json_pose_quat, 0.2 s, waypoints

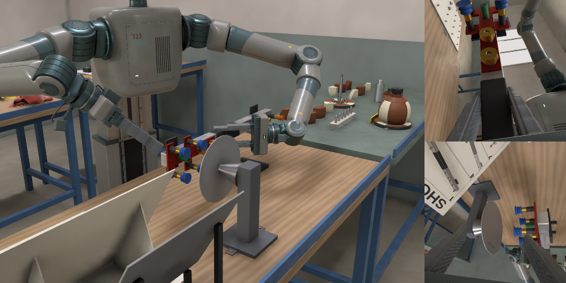R 575 -290 303, 19 72 -67, -97 23 -3, 100. L 406 62 189, -51 -86 0, 0 0 100, 43. Base. Camera 1438 -792 648, -73 59 -33, 63 78 -1
{"right": {"position": [0.575, -0.290, 0.303], "rotation": [0.328, -0.572, 0.711, 0.244], "gripper": 0.100}, "left": {"position": [0.406, 0.062, 0.189], "rotation": [0.682, 0.681, -0.189, -0.189], "gripper": 0.043}, "base": [0.000, 0.000, 0.000]}

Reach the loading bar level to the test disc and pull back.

{"right": {"position": [0.574, -0.291, 0.303]}, "left": {"position": [0.450, 0.072, 0.192], "rotation": [0.685, 0.681, -0.185, -0.182], "gripper": 0.033}}
